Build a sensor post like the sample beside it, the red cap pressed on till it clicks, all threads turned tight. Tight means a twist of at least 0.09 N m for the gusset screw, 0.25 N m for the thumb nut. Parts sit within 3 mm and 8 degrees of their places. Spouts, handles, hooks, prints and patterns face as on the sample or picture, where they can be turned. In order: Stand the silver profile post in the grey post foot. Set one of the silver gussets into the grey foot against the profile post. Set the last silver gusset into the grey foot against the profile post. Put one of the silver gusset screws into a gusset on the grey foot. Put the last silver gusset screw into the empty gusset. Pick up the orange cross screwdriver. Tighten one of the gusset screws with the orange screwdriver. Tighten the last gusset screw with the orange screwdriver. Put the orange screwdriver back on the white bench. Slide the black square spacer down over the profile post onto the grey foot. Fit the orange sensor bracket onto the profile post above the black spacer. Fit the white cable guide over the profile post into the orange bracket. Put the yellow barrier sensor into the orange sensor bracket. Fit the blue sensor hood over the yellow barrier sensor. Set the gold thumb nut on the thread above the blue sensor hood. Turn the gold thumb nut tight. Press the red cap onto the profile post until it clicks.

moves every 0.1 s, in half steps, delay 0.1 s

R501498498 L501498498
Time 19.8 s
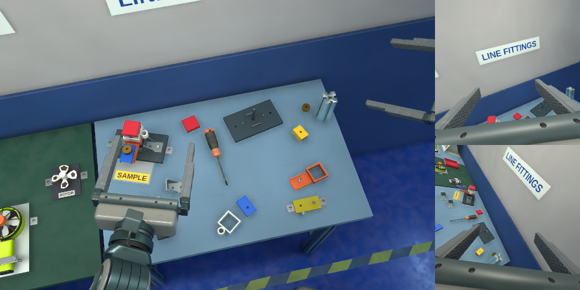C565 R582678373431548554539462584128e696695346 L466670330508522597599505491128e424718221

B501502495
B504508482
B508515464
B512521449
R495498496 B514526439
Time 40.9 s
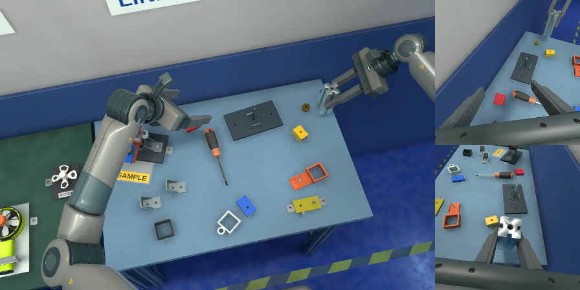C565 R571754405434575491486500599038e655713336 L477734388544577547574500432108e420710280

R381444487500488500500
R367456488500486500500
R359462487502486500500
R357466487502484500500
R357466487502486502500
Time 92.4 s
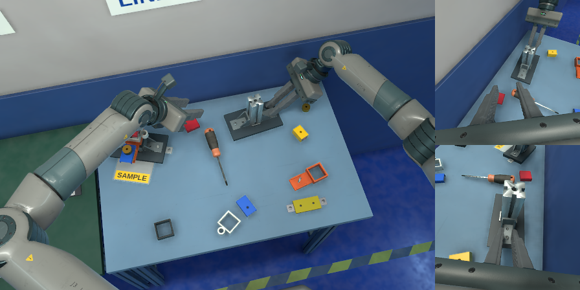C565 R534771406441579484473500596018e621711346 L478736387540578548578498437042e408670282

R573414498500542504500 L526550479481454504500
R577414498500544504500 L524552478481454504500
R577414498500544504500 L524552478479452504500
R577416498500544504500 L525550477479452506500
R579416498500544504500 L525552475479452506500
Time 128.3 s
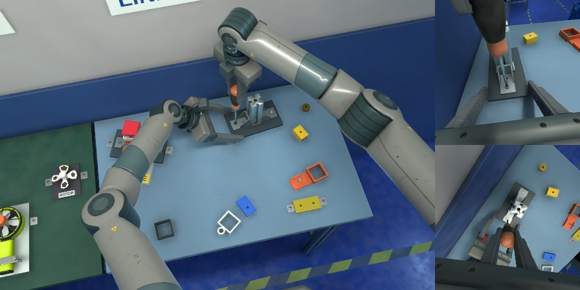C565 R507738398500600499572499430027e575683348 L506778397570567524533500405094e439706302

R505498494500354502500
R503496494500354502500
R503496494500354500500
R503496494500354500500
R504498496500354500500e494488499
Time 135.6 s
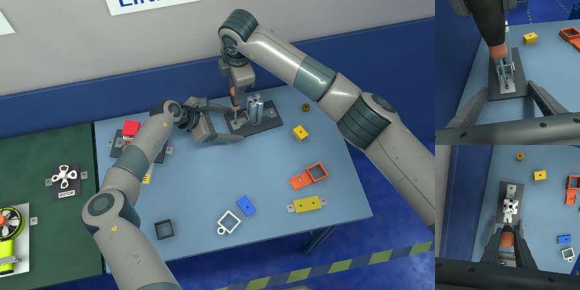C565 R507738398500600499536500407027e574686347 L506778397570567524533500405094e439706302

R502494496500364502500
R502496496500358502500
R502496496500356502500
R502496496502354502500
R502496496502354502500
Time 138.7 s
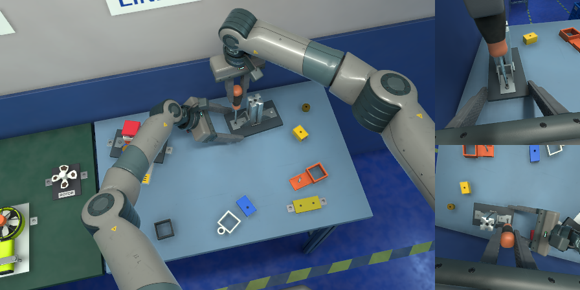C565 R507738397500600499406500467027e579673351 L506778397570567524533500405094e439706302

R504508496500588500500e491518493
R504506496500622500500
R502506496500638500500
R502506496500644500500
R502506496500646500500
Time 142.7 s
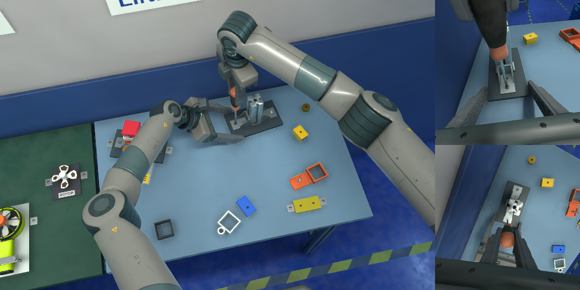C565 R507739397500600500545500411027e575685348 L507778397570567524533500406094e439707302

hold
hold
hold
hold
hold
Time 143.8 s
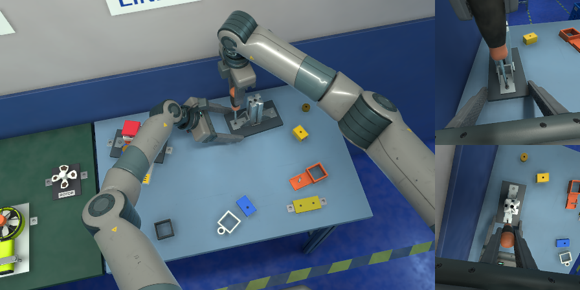C565 R507739397500600500537500407027e575685348 L507778397570567524533500406094e439707302

hold
R502498498
R502492498500498500500
R502482498
R504472496500490500500
R511470489500458500500
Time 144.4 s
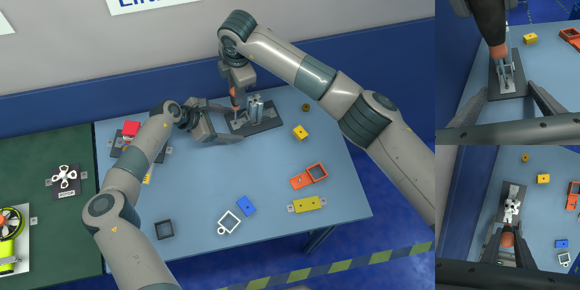C565 R507738397500600500538500408027e575685348 L507778397570567524533500406094e439707302

R518476480500418500500
R525484473500388500500e537506512
R527486469500374500500e546498517
R531488469498368500500e550486519
R533488471498366500500e550482519
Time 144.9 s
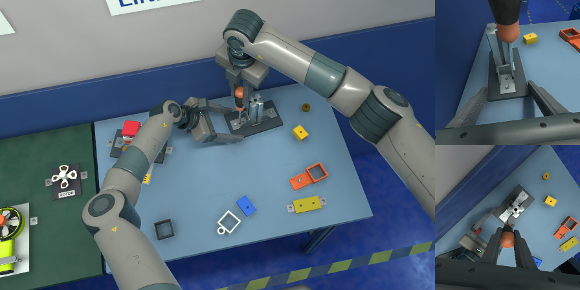C565 R510734394500600501584500446027e581684350 L507778397570567524533500405094e439707302

R537488476498366500500
R540490482498366500500e552470520
R541492490498366500500e550468517
R543494497498366500500
R542494501498366500500
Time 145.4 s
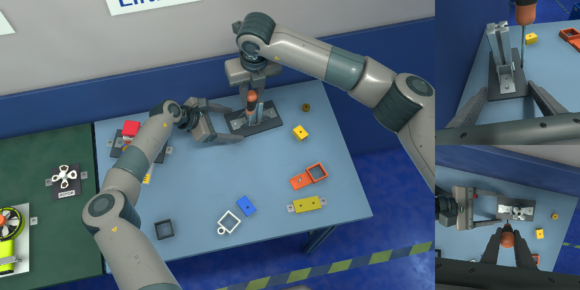C565 R517733390501600500594499535027e592679354 L507778397570567524533500405094e439707302

R542496504500366500500
R541496508500366500500
R543498511500366500500
R543498513498366500500
R541498512498366500500
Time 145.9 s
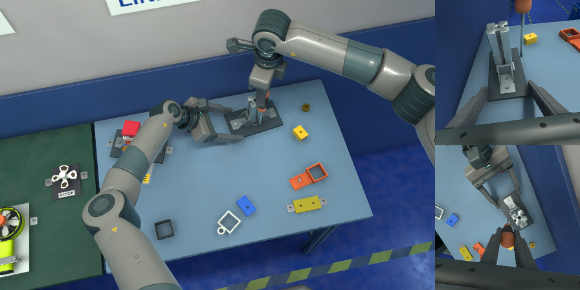C565 R525732392500600500528499596027e601676356 L507778397570567524533500405094e439707302

R541498514500366500500
R538498518500364500500
R536500522500364500500
R531502526500366500500
R525502531500366500500
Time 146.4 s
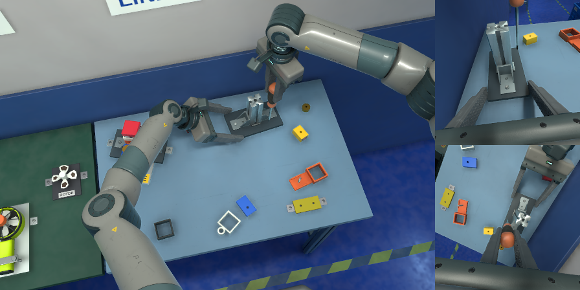C565 R532733396500600500440500580027e608673357 L507778397570567524533500405094e439707302

R520502534500366500500
R514502538500364500500
R508504539500364500500
R504504539502366500500
R502504534502372500500
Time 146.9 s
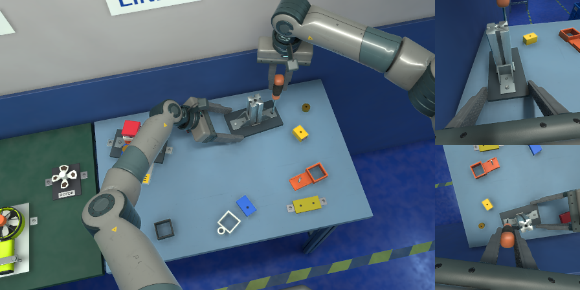C565 R535734403500600499400500500027e608670358 L507778397570567524533500406094e439707302

R503502525502406500500
R502500514
hold
hold
hold
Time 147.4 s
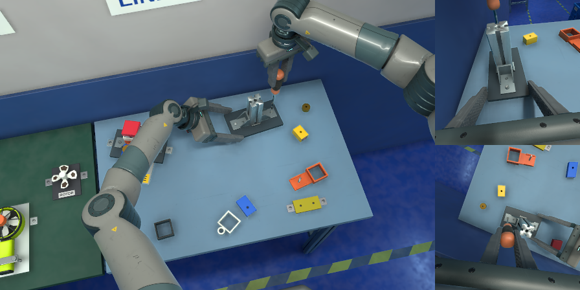C565 R535734408500600500412500452027e605669358 L507778397570567524533500405094e439707302

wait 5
R500498498
hold
hold
R502498498
hold
hold
R505500494
R507504491
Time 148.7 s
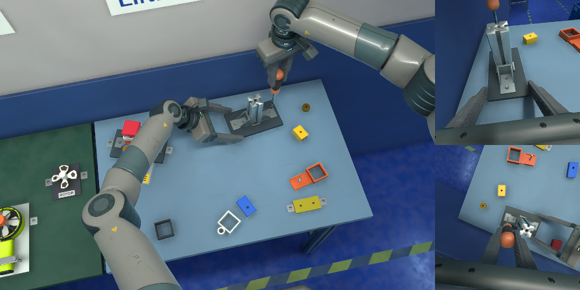C565 R535734408500600500412500452027e605669358 L507778397570567524533500405094e439707302

R507510491
R505516494
R502518496
R502518498
R502512498
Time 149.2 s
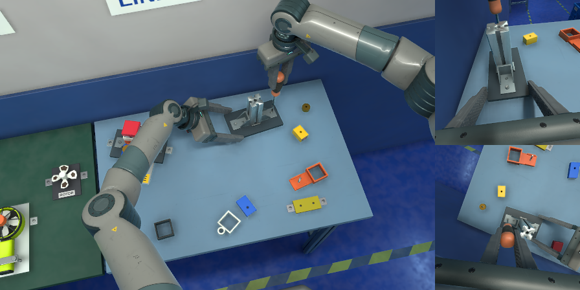C565 R536737407500600500412500452027e606670358 L507778397570567524533500406094e439707302

R502506498
hold
hold
R502504498500544500500
R502504498500592500500e490518497
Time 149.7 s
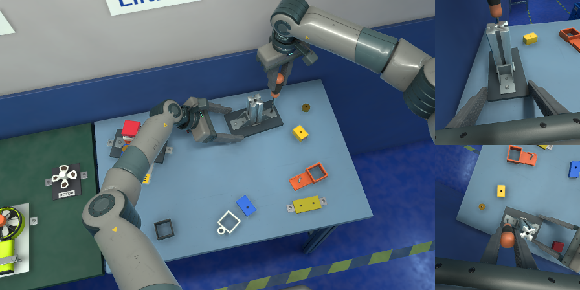C565 R535738407500600500412500453027e606671357 L507778397570567524533500406094e439707302

R502506498500628500500
R502506498500644500500
R502504498500650500500
R502504498500652500500
R502504498500652500500
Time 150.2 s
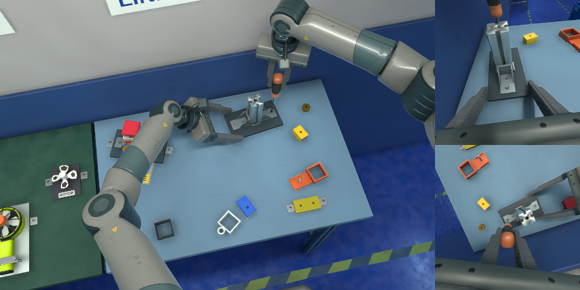C565 R535738407500600500407500537027e605673357 L507778397570567524533500406094e439707302

R502504498500652500500
R502504498500652500500
R502504498500652500500
R502504498500650498500
R502504498500650498500
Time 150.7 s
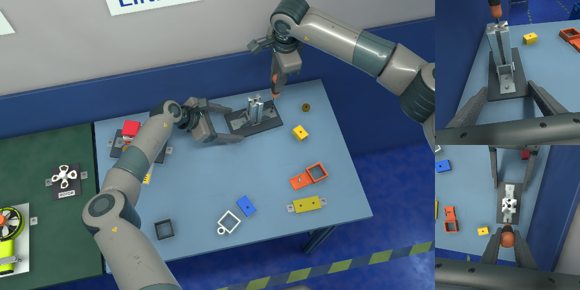C565 R535738407499600500484500599027e605675357 L507778397570567524533500406094e439707302

R502504498500652498500e487520495
R504504498500648500500
R504504498500622500500
R504504498500592500500
R502504498500568498500
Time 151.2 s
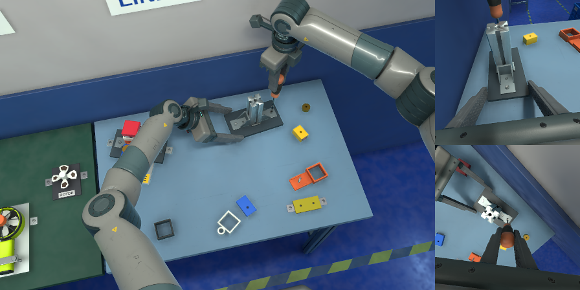C565 R535738407499600500572501570027e604678357 L507778397570567524533500406094e439707302

R502504496500556498500
R502504496500552498500
R504504496500550500500
R504504498500550500500
R504504498500550500500
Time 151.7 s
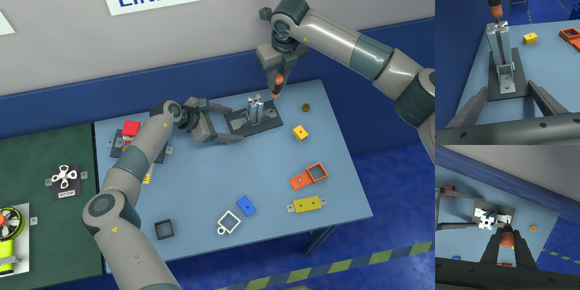C565 R535738407499600500593501537027e604679356 L507778397570567524533500406094e439707302

R502504498500550498500
R502504496500550498500
R502504496500550498500
R504504498500556500500
R504504498500582500500
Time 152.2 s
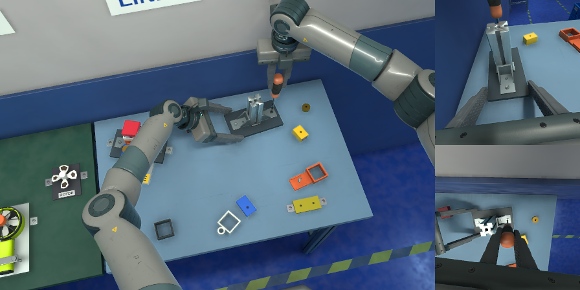C565 R535738407500600500600500504027e604679356 L507778397570567524533500406094e439707302

R504504498500612500500
R504504496500634498500e485522494
R504504496500646498500
R504504496500650498500
R504504496500644500500
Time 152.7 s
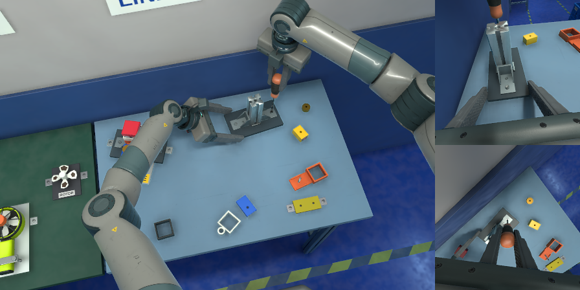C565 R535738407500600500573500431027e603682356 L507778397570567524533500406094e439707302

R504504496500606500500
hold
hold
R502504498
hold
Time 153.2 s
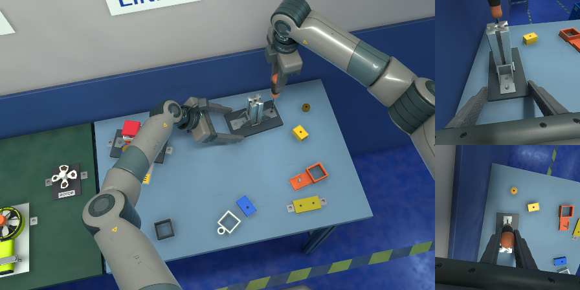C565 R536738407499600500525500403027e603685355 L507778397570567524533500406094e439707302

hold
R502496498
R502490498500494500500
R502488498500456500500
R502488498500412500500
R500492498500378500500
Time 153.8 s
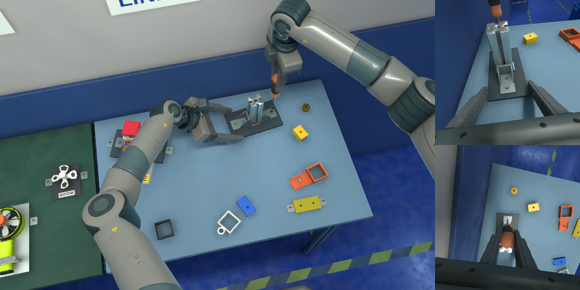C565 R536738407500600500530500405027e602684355 L507778397570567524533500406094e439707302

R500496498500364500500
R500496498500358500500
R502498496500356500500
R502498498502354500500
R502496498502354500500
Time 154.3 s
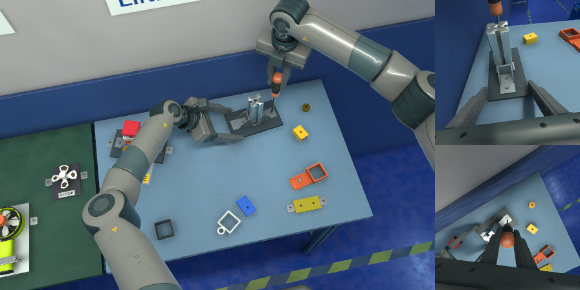C565 R535737407500600500593500464027e603680356 L507778397570567524533500406094e439707302

R502496498500354500500
R500498496500356500500
R500498496500356500500e494496499
R500498496500356500500
R502498496500354500500
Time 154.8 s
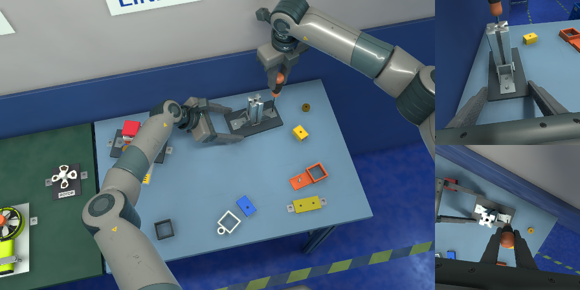C565 R535737407500600500581500559027e604677357 L507778397570567524533500405094e439707302

R502498496500354500500
R502496496500354500500
R502496496500354500500
R502498496500354500500
R502498498500354500500
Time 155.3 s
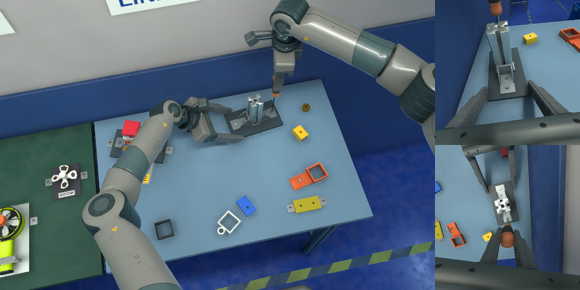C565 R535737407500600500494500600027e605675357 L507778397570567524533500405094e439707302

R502498498500356500500
R502498498500356500500
R504498498500356500500
R504498496500354500500
R504498498500354500500
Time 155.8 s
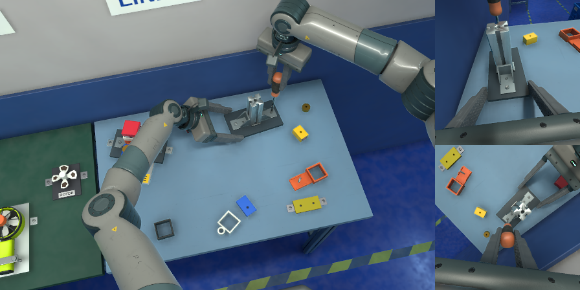C565 R535737407500600500413500549027e606673357 L507778397570567524533500405094e439707302

R502498498500362498500
R502498498500398498500
hold
R502496498500476500500
hold
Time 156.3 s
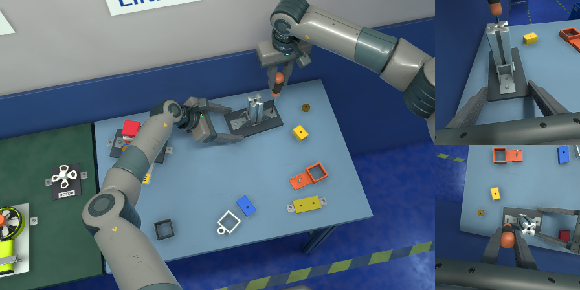C565 R536737407500600500404500470027e605671357 L507778397570567524533500405094e439707302

hold
hold
R502506496
R502514496500508500500
R502514496500544500500
R502508498500588500500e488520497
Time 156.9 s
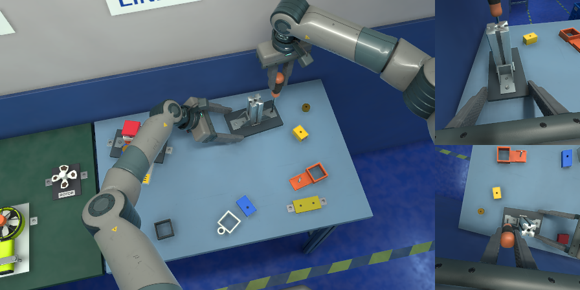C565 R535738407500600500405500468027e605671357 L507778397570567524533500406094e439707302

R502506498500622500500
R502506498500638500500
R502506498500644500500
R502506498500646500500
R502506498500646500500
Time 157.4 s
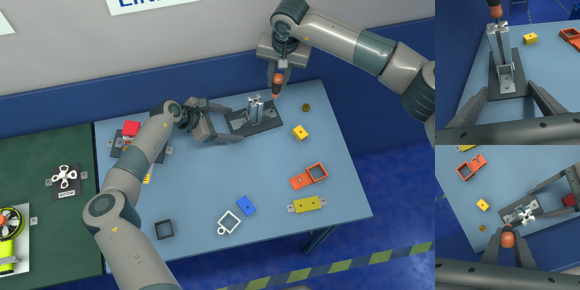C565 R535738407500600500409500540027e605674357 L507778397570567524533500406094e439707302

R502506498500646498500
R502506498500646498500
R502506498500648498500
R502506498500648500500
R502506498500648500500
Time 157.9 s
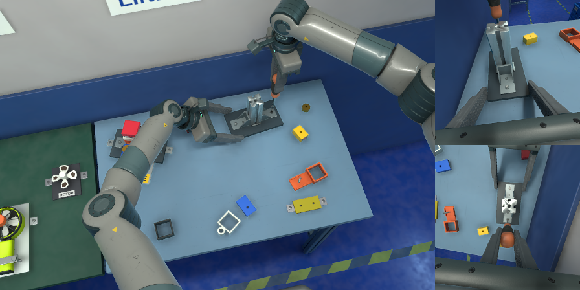C565 R535738407500600500484500599027e604675357 L507778397570567524533500406094e439707302

R502506498500646498500
R502506498500646498500e487520495
R502506498500646498500
R504506496500642500500
R504506496500618500500
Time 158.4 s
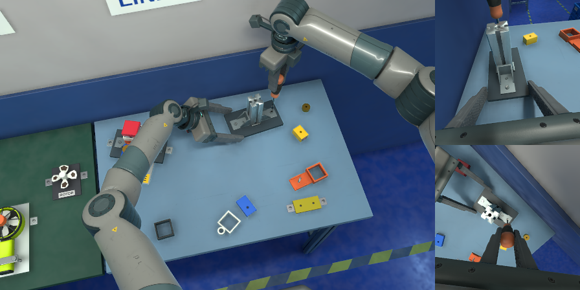C565 R535739407500600500575500567027e604678356 L507778397570567524533500406094e439707302

R504506496500590500500
R502506498500566500500
R502506498500554498500
R502506498500550498500
R502506496500554498500
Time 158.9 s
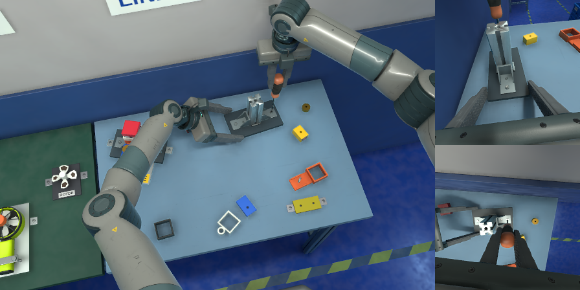C565 R535739407499600500600501510027e604680356 L507778397570567524533500406094e439707302

R504506496500580500500
R504506496500608500500
R504506498500630500500e487522495
R504506498500640500500
R502506496500644500500
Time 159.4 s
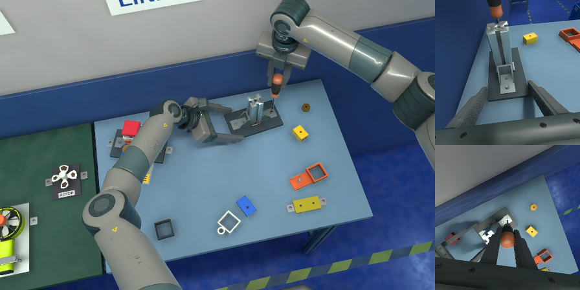C565 R535739407500600500589500454027e603681356 L507778397570567524533500406094e439707302

R502506496500640500500
R502506496500602500500
R502506498500560500500
hold
hold
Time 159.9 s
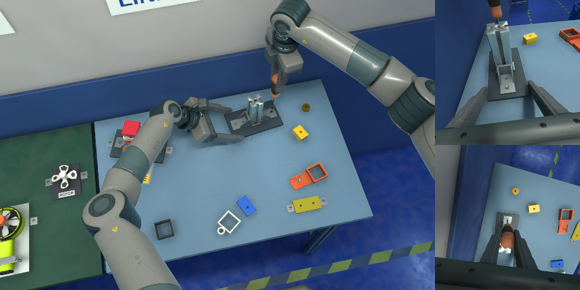C565 R536739407500600500528500404027e602684355 L507778397570567524533500406094e439707302

hold
hold
R502498496
R502492496500494500500
R502490498500456500500
R502490498500412500500
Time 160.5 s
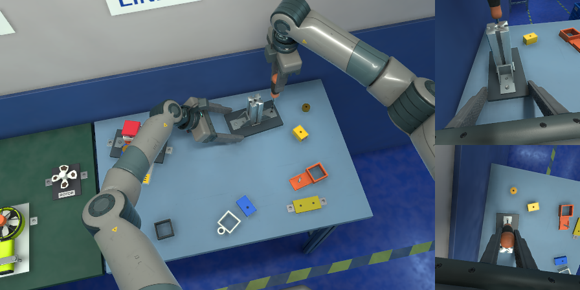C565 R536739407500600500525500403027e602685355 L507778397570567524533500406094e439707302

R500492498500378498500
R500494496500364500500
R500496498502358500500
R502498496500356500500
R502498498500354500500e496492500
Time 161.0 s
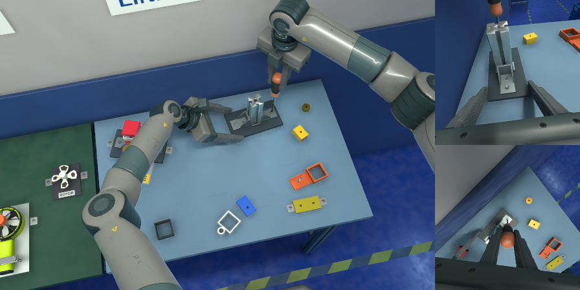C565 R535737407500600500584500446027e603681356 L507778397570567524533500406094e439707302

R500496498500354500500
R500496498500356500500
R500498496500356500500
R502498496500356502500
R502498496500354502500
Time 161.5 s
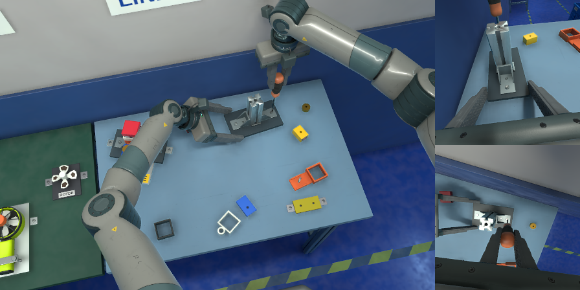C565 R535737407501600500591499541027e603678356 L507778397570567524533500405094e439707302

R502498496500354500500
R502496496500354500500
R502498496500354500500
R502498496500354500500
R502498496500354500500
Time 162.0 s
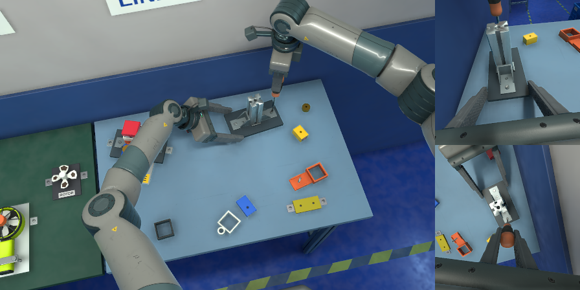C565 R535737407500600500514500599027e605675357 L507778397570567524533500405094e439707302

R502496498500354500500
R502496498500356500500
R502496498500356500500
R502498498500356500500
R504498496500354500500
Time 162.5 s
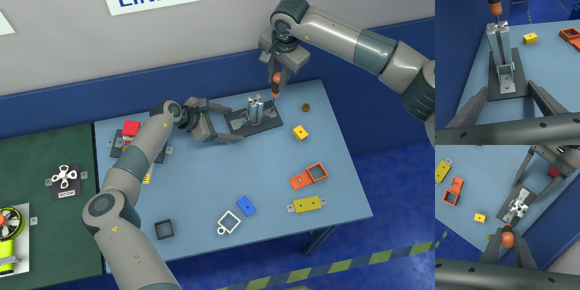C565 R535737407500600500425500566027e605673357 L507778397570567524533500406094e439707302

R504498498500354500500
R504498498500362500500
R502498498500398500500
hold
hold
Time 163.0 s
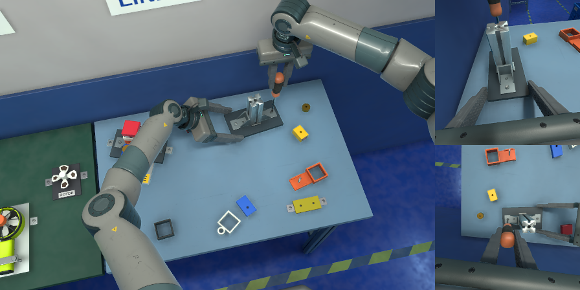C565 R536738407500600500403500477027e606671357 L507778397570567524533500406094e439707302

hold
hold
hold
R502506498
R502514498500506500500
R502514496500544500500e490520497
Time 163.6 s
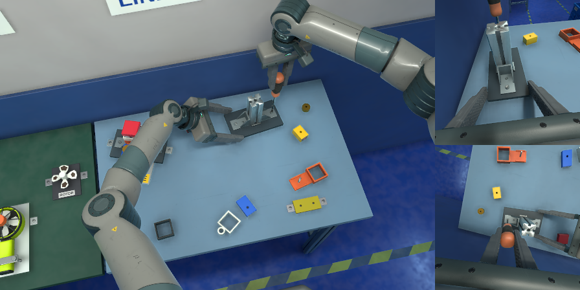C565 R536738407500600500405500467027e606671357 L507778397570567524533500406094e439707302

R502508496500588500500e490522497
R502508496500622498500
R502508498500638500500
R502508498500644500500
R502508498500646500500
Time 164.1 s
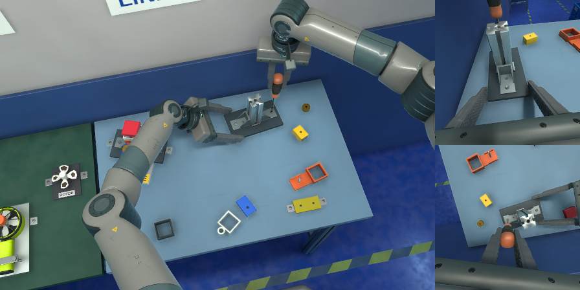C565 R535739407500600500402500521027e605674357 L507778397570567524533500406094e439707302

R502508498500646500500
R502508498500646500500
R502508498500648498500
R502508498500642498500
R502508498500618498500
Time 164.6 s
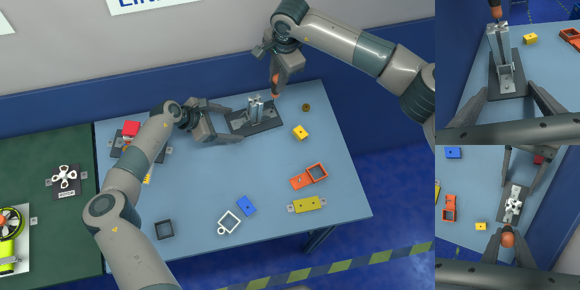C565 R535739407499600500465500594027e605675357 L507778397570567524533500406094e439707302

R502508498500588500500
R504508498500566500500
R504508498500556500500
R502508498500552498500
R502508496500550498500
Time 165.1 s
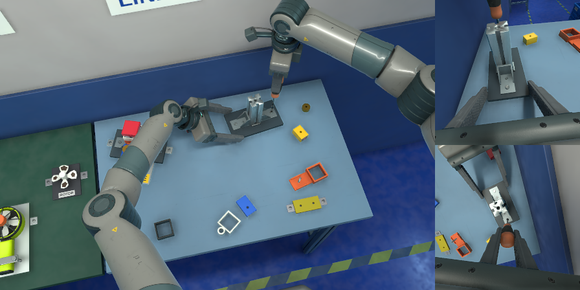C565 R535739407499600500527501596027e604676357 L507778397570567524533500406094e439707302

R502508496500550498500
R504508496500550500500
R504508498500550500500
R504508498500548500500
R502508498500548498500e488516495
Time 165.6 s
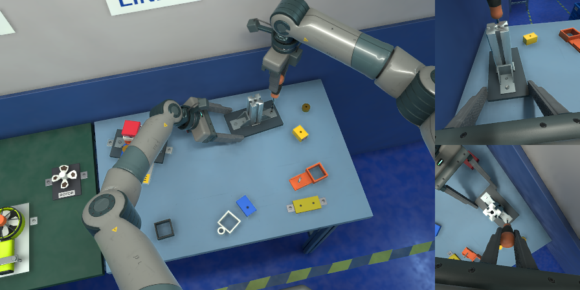C565 R535739407499600500558501582027e604677357 L507778397570567524533500406094e439707302

R502508498500554498500
R502508498500578498500
R504508498500608500500
R504508496500630500500
R504508496500642500500
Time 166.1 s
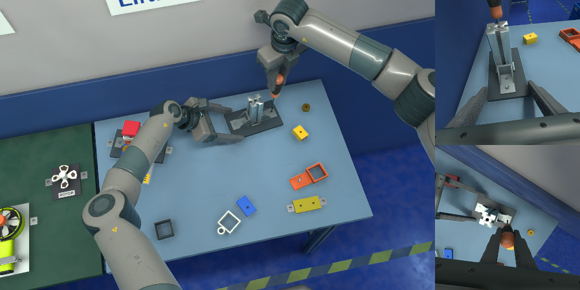C565 R535739407500600500588500548027e603679356 L507778397570567524533500406094e439707302

R504508498500644500500
R504508498500646500500
R504508498500646498500
R504508496500648500500
R504508496500648500500e485526494
